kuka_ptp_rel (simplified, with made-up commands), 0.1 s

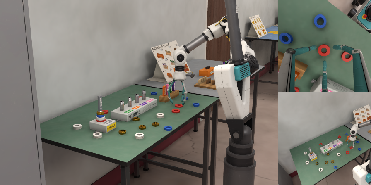R joints -34 136 26 108 -65 56 122, 522 -249 34, 0 0 -100, -10 99 0, 70, tips 0 -41 200, 36 21 200, -36 21 200. Torso joints 203. Base. Camera -680 1742 795, 58 -76 -29, -80 -60 -2

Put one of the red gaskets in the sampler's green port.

PTP_REL {A1 -0.55, A2 0.18, A3 -0.05, A4 -0.15, A5 -0.19, A6 -0.49, A7 0.10}
GRIP(66.1)
SET_thumb({thumb_x 0.0, thumb_y 3.2, thumb_z 0.0})
SET_index({index_x -3.4, index_y -2.1, index_z 0.0})
SET_middle({middle_x 3.2, middle_y -1.7, middle_z 0.0})
